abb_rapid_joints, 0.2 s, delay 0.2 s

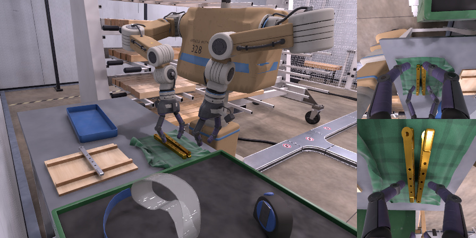R joints 82 -5 -102 86 -65 -10 8, 324 40 43, 3 23 -97, -99 15 0, 49, tips 0 -33 146, 0 33 147. L joints 96 37 -106 117 -69 1 -19, 333 209 99, -2 -14 -99, 99 -13 0, 25, tips 0 21 146, 0 -21 146. Torso joints 580. Base. Camera 904 653 459, -66 -66 -37, -72 69 5
T_ROB_R: MoveAbsJ [81.8,-5.1,-101.8,86.3,-64.8,-10.1,7.9], vmax, fine, tool0;
T_ROB_R: g_MoveTo 49.2;
T_ROB_R: Set_thumb [0.0,-33.2,146.0];
T_ROB_R: Set_index [0.0,32.6,146.8];
T_ROB_L: MoveAbsJ [96.0,36.9,-106.0,116.6,-69.2,0.8,-18.8], vmax, fine, tool0;
T_ROB_L: g_MoveTo 25.3;
T_ROB_L: Set_thumb [0.0,21.3,145.5];
T_ROB_L: Set_index [0.0,-20.6,146.3];
Set_torso [580.2];
Set_base [0.0,0.0,0.0];

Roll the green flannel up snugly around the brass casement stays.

T_ROB_R: MoveAbsJ [78.7,-5.9,-104.2,82.5,-61.7,-11.4,4.6], vmax, fine, tool0;
T_ROB_R: g_MoveTo 49.4;
T_ROB_R: Set_thumb [0.0,-32.7,146.1];
T_ROB_R: Set_index [0.0,32.2,146.8];
T_ROB_L: g_MoveTo 25.4;
T_ROB_L: Set_thumb [0.0,21.1,145.5];
T_ROB_L: Set_index [0.0,-20.3,146.2];
